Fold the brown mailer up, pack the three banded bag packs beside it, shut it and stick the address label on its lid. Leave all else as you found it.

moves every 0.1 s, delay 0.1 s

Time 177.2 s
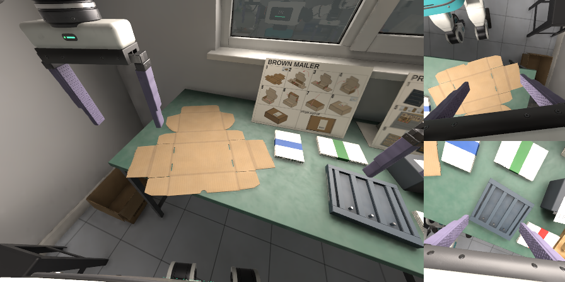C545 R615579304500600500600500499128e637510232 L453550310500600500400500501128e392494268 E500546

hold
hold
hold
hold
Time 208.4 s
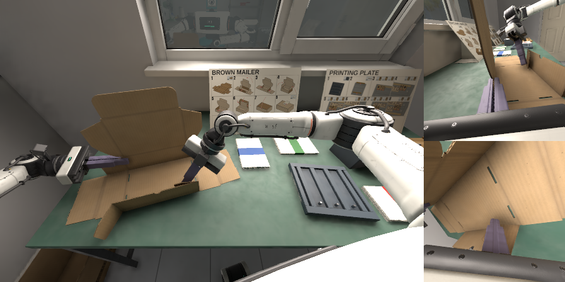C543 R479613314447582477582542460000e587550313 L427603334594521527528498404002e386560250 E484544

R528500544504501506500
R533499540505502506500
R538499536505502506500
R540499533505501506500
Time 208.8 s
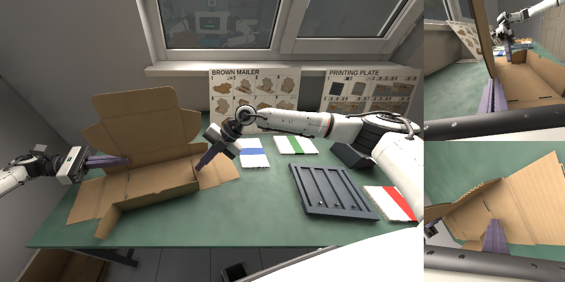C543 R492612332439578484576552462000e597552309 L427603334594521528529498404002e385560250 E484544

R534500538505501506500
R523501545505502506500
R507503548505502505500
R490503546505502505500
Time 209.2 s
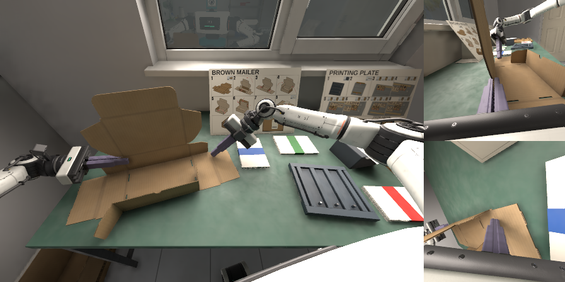C543 R505613351432573491570562464000e605554304 L427603334594521528529498404002e385560250 E484544

R470502532505502506500e473506513
R460502511506502506500
R478500481507501503500
R500499455507500501500
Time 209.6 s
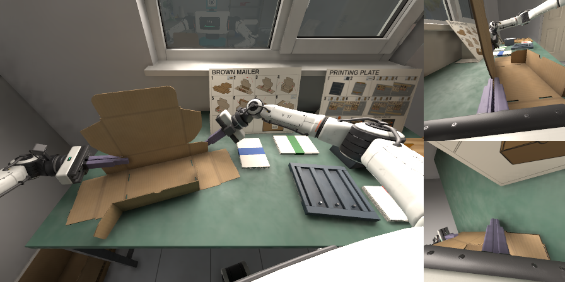C543 R493613360426567498564570468000e595557308 L427603334594521528529498404002e386560250 E484544

R501498450507500501500
R488500456507500501500
R475500467507500500500
R466499477506499500500
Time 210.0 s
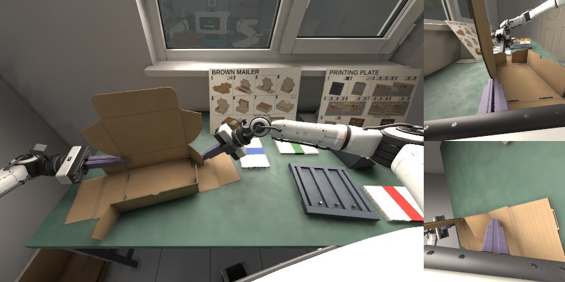C543 R491613341425566507563574476000e606556302 L427603334594521526528498404002e386560250 E484544

R460500490507499501500
R460500501508499501500
R468500508506500501500
R478499512505500500500
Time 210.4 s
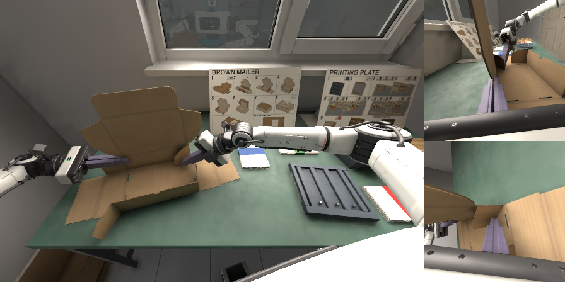C543 R474613338425565513563576485000e597557307 L427603334594521528529498404002e386560250 E484544

R489500509503500500500
R499500503
R520498493
R540495485e539489484
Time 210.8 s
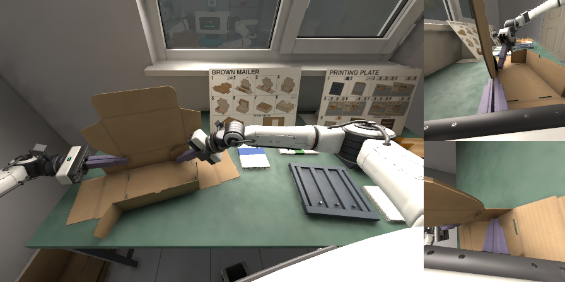C543 R471613340425564515563577487000e592558309 L427603334594521528529498404002e385560250 E484544

R550493486498500501500
R552492492496500502500
R553493498492501504500
R554493501488502506500
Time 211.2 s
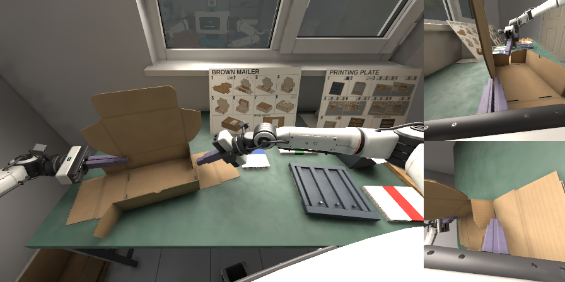C543 R493609336424563513561577484000e610553300 L427603334594521528529498404002e385560250 E484544

R554494499487502507500
R553496493487502507500
R552498489487502507500
R551499487487502507500
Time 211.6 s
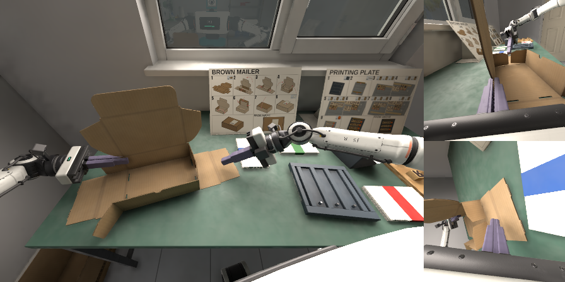C543 R517607334418557505552578466000e625549285 L427603334594521528529498404002e385560250 E484544

R542499489489502506500
R530499493492501504500
R516500496496500502500
hold
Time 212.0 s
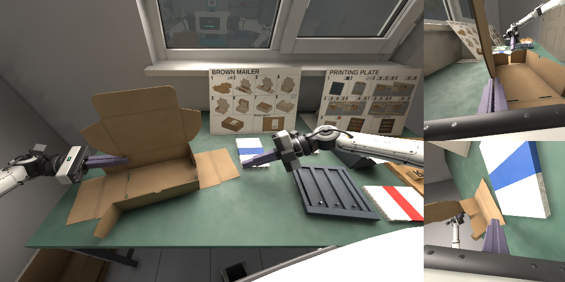C543 R533607330414550500545577454000e632545274 L427603334594521528529498404002e385560250 E484544

hold
hold
R500505501 L498500499502500496500
R501510501 L495499499503500491500
R500512500 L495499499504500489500
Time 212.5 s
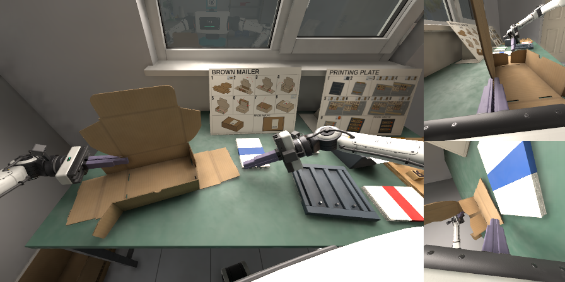C543 R534608330413550499545577454000e632545274 L426603334594518528529498404002e386561250 E484544

R498511500 L495502498504500489500
R487508500 L497504498503500492500
R475504499
R469502499
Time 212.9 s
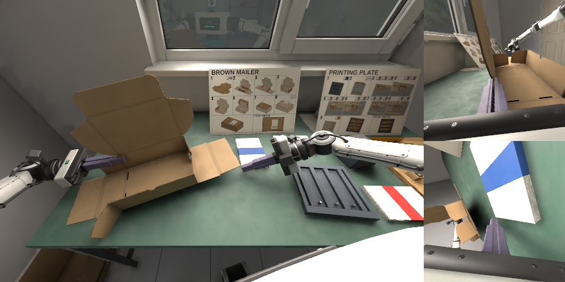C543 R531612330413550499544577454000e631548276 L424601334596506529529497404003e391566255 E484544

R470501500e491505514 L500508498502501499500
R479492502e494500510 L502509499501501502500
R489482506501499500500 L504509499499501507500
R490477505503497500500 L505508499498501509500
